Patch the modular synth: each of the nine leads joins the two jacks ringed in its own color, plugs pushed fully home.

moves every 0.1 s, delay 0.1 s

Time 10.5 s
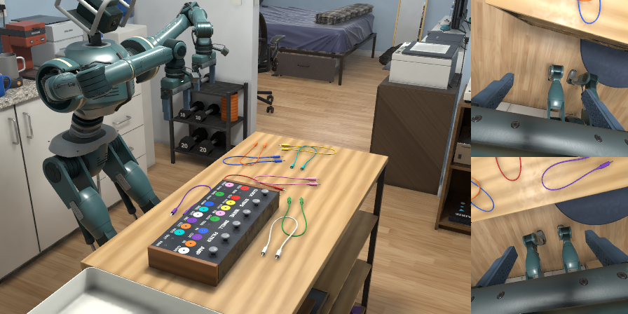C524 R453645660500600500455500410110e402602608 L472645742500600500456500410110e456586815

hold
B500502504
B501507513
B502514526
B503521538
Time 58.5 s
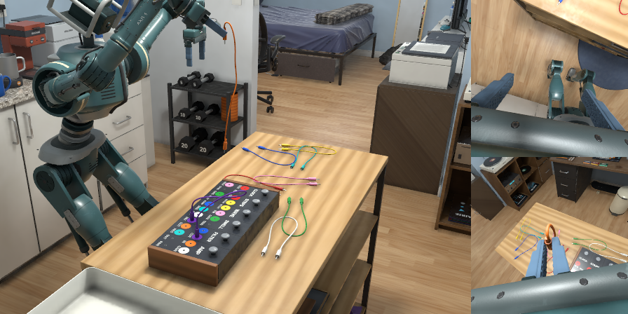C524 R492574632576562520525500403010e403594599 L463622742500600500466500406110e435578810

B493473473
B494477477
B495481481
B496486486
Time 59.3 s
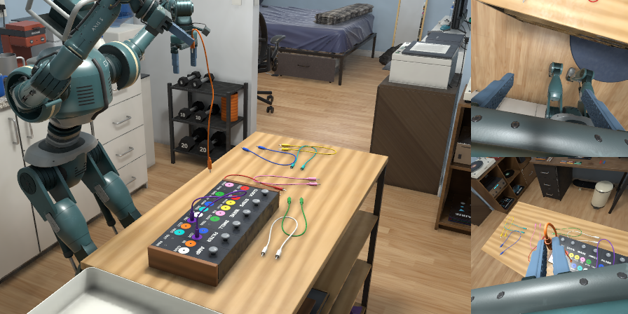C524 R473574605578562511514500401010e380594583 L456622717500600500456500410110e435578789

hold
hold
hold
hold
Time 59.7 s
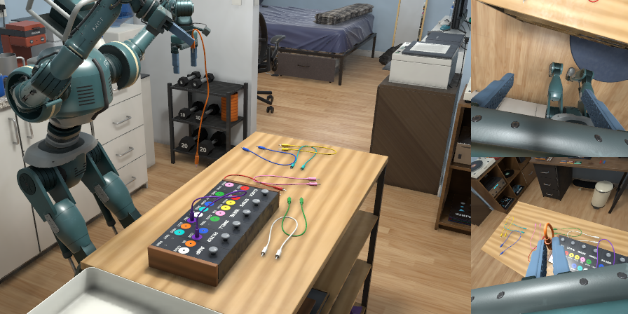C524 R473574605578562511514500401010e380594583 L456622718500600500456500410110e435578789

hold
hold
hold
hold
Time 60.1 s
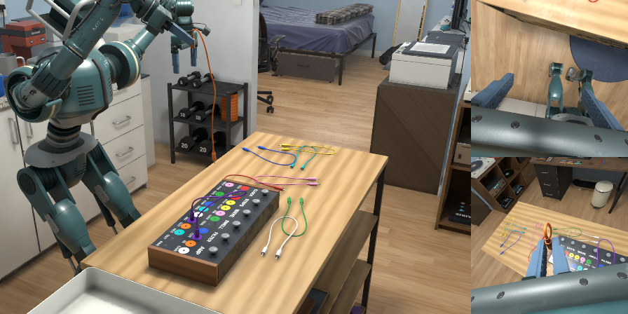C524 R473574605578562511514500401010e380594583 L456622718500600500456500410110e435578789

hold
hold
hold
hold
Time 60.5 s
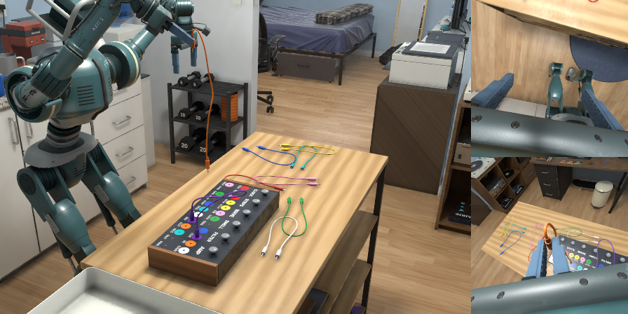C524 R473574605578562511514500401010e380594583 L456622718500600500456500410110e435578789

hold
hold
R486500493
R471500486500501500500
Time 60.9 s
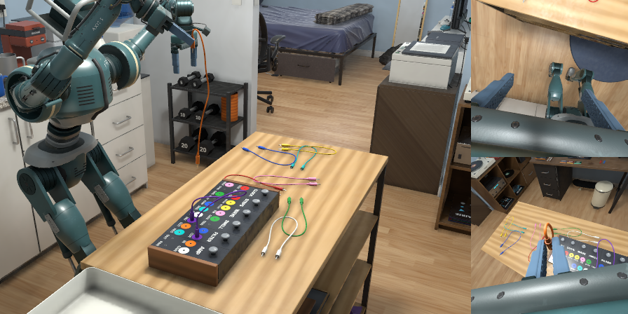C524 R473574605578562511514500401010e380594583 L456622718500600500456500410110e435578789

R459500479500502500500
R455500478500502500500
R451500476500502501500
R450501475500502501500
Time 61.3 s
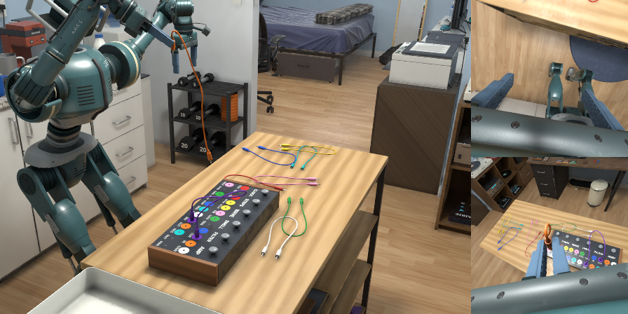C524 R457574598579561509512500401010e369597575 L456622718500600500456500410110e435578789

R449501475500502500500e459509485
R451501476500502500500
R454504478500502501500
R460510480500502501500
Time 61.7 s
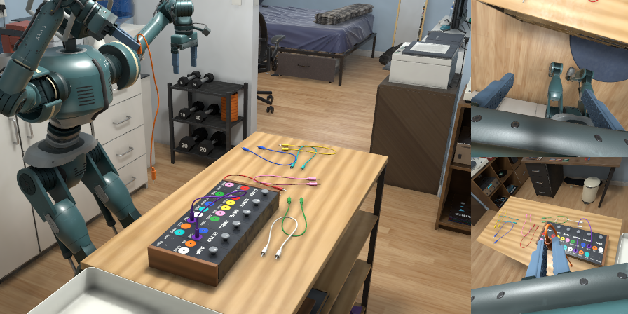C524 R436574587579561507509500400010e353602568 L456622718500600500456500410110e435578789

R473521486
R484530492500501500500
R493538497
R498543498
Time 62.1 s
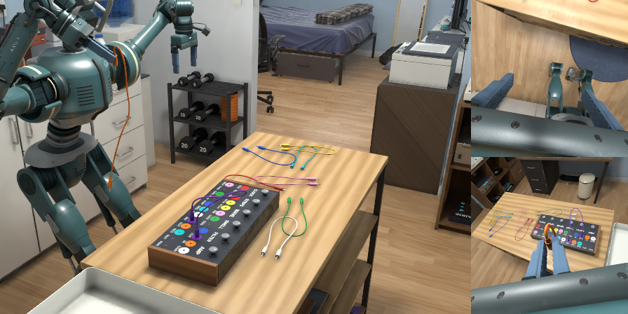C524 R423582581579561505507500400010e339609565 L456622718500600500456500410110e435578789

R500545499
R500545500501501500500e469515503
R500544501e468511505
R500545501e469508507
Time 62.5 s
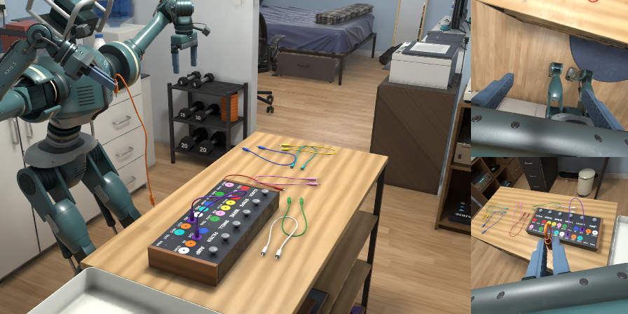C524 R423601580579561504506500400010e326618565 L456622717500600500456500410110e435578789

R500545500
R501545498
R505543494
R511540488
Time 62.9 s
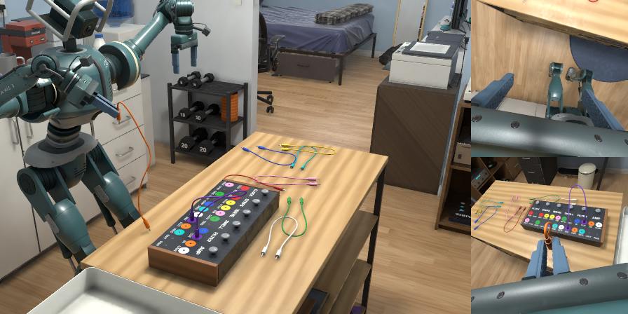C524 R423620580579561504505500400010e314621568 L456622718500600500456500410110e435578789

R520535478500501500500
R528531469
R534529463500501500500
R538528459500501500500
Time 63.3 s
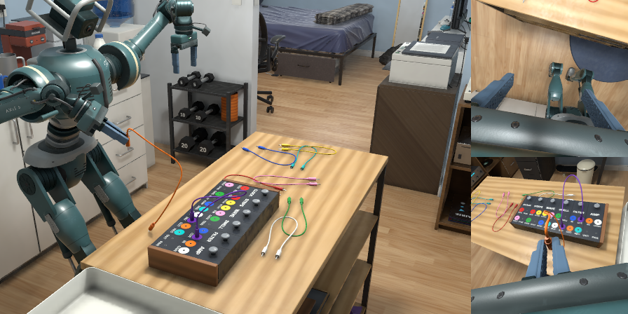C524 R431635572579561504505500400010e316623568 L456622718500600500456500410110e435578789

R538526458500502500500
R539526457
R539526458e541511497
R539526457e546510499
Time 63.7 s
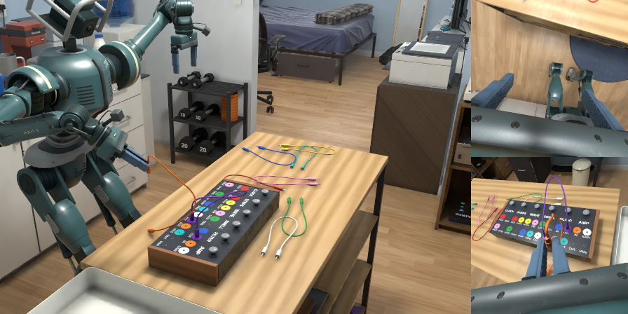C524 R447647554579562503504500400010e331629565 L456622718500600500456500410110e435578789

R539526457500502500500
R539526459
R536525463
R532526469499501499500
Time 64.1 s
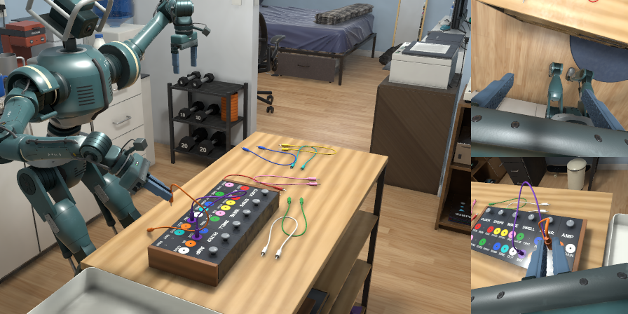C524 R463659536578562502502501400010e352634566 L456622718500600500456500410110e435578789

R523527484
R514528498500501500500
R505528509
R501527515
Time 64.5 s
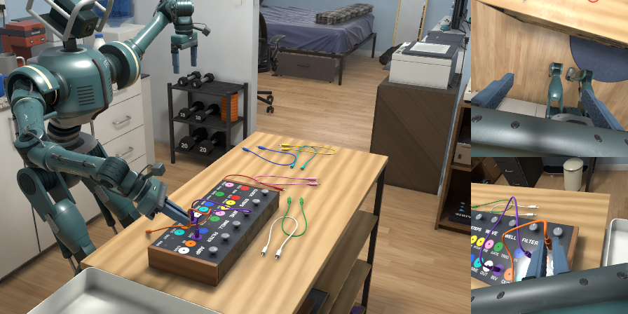C524 R473671529578562501501500400010e368638571 L456622718500600500456500410110e435578789

R499522515
R498516512e491505498
R499508507
hold
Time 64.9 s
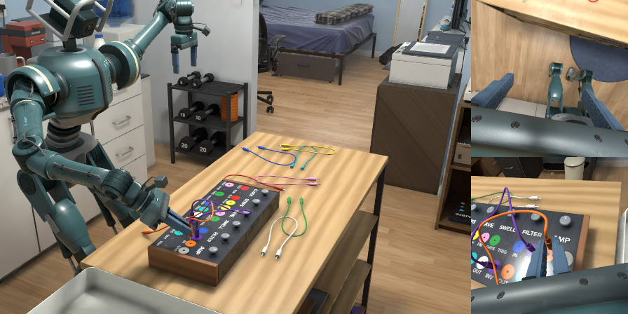C524 R473681534579562501501500400010e364643571 L456622718500600500456500410110e435578789

R500500500
hold
hold
hold
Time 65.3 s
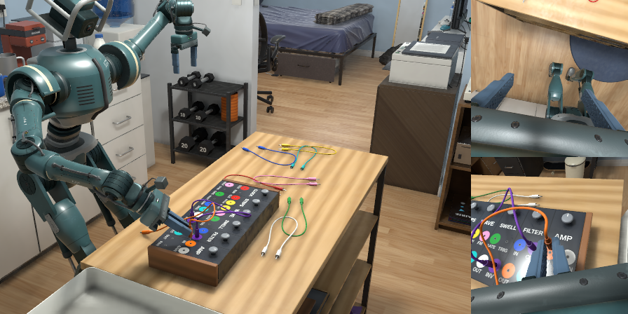C524 R473682535579562501501500400010e364643571 L456622718500600500456500410110e435578789

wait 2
R500502502
R500504503499500499500
R500505503
R500505503
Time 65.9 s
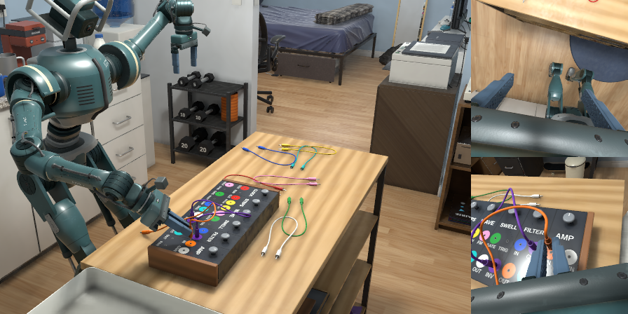C524 R473682536579561500501499400010e363643571 L456622718500600500456500410110e435578789

R500505503
R500506502499500500500
R500506501
R500506500
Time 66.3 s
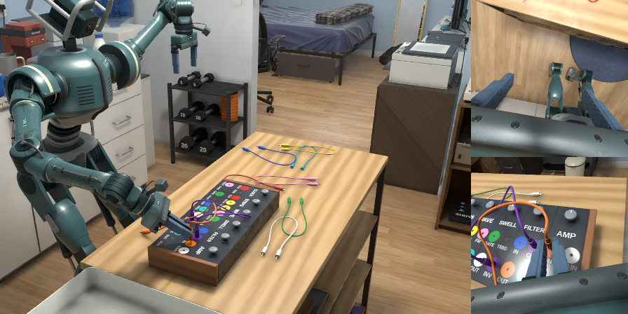C524 R473685537579561500501498400010e363644571 L456622718500600500456500410110e435578789

R500506500
R500509500
R500511500
R500510500500500502500
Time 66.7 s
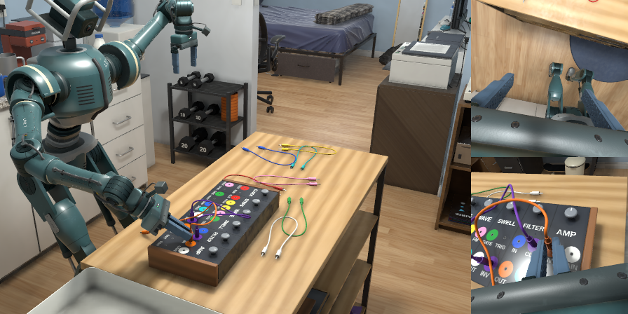C524 R473686537579561500501498400010e363645571 L456622718500600500456500410110e435578789

R500510500
R500512500
R499514500500500503500
R499516500
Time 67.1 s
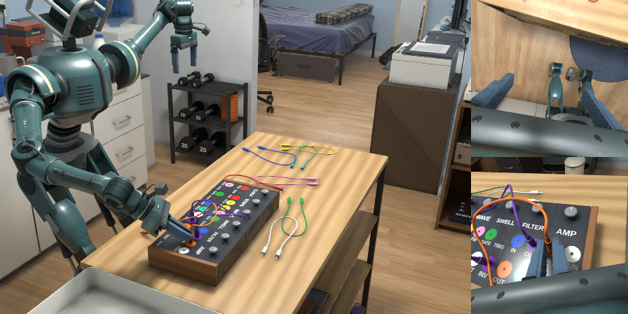C524 R473687537580560500501498400010e363646572 L456622718500600500456500410110e435578789

R499519500501500505500
R499521500
R499522500
R500520500500500504500
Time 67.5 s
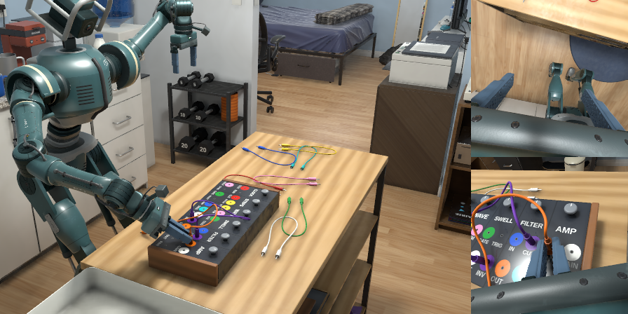C524 R473689537579561500501499400010e364646572 L456622718500600500456500410110e435578789

R500523500500500505500
R499525500
R499527500500499506500
R501502498500500500500
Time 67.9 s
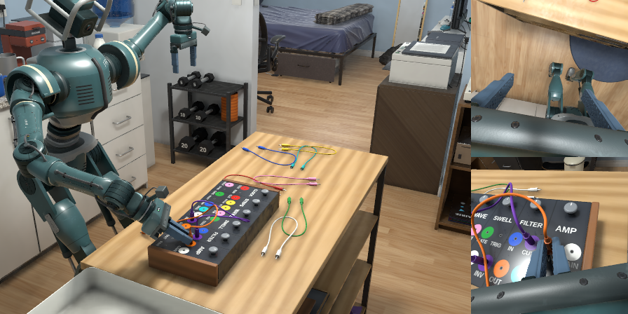C524 R473690537579561499500498400011e364647572 L455622718500600500456500410110e435578789

R501500498
hold
hold
hold
